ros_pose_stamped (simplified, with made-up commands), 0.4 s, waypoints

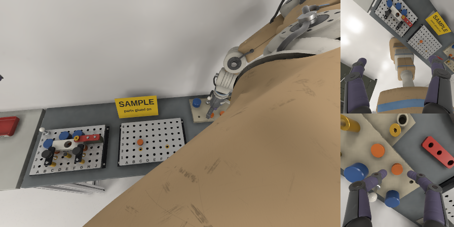R 160 -483 55, -1 0 -100, -4 100 0, 42, tips 0 -30 146, 0 29 146. L 402 77 527, 0 0 -100, 0 -100 0, 126, tips 0 75 146, 0 -74 147. Base. Head -49 60. Camera 58 -54 723, 33 -37 -87, -75 -66 0
right_pose: {position: {x: 0.1599, y: -0.4827, z: 0.0550}, orientation: {x: 0.018, y: -1.000, z: -0.001, w: 0.003}}
right_gripper: {position: 0.0416}
right_thumb: {thumb_x: 0.0000, thumb_y: -0.0296, thumb_z: 0.1462}
right_index: {index_x: 0.0000, index_y: 0.0286, index_z: 0.1465}
left_pose: {position: {x: 0.4022, y: 0.0766, z: 0.5271}, orientation: {x: -1.000, y: 0.000, z: 0.001, w: 0.001}}
left_gripper: {position: 0.1261}
left_thumb: {thumb_x: 0.0000, thumb_y: 0.0746, thumb_z: 0.1460}
left_index: {index_x: 0.0000, index_y: -0.0740, index_z: 0.1466}
base: {forward: 0.0000, left: 0.0000, turn_left: 0.000}
head: {pan: -0.852, tilt: 1.049}

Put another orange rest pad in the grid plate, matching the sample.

right_pose: {position: {x: 0.1606, y: -0.4832, z: 0.0353}, orientation: {x: 0.018, y: -1.000, z: 0.002, w: 0.001}}
right_gripper: {position: 0.0419}
right_thumb: {thumb_x: 0.0000, thumb_y: -0.0295, thumb_z: 0.1462}
right_index: {index_x: 0.0000, index_y: 0.0292, index_z: 0.1465}
left_pose: {position: {x: 0.4025, y: 0.0765, z: 0.5269}, orientation: {x: -1.000, y: 0.000, z: 0.001, w: 0.001}}
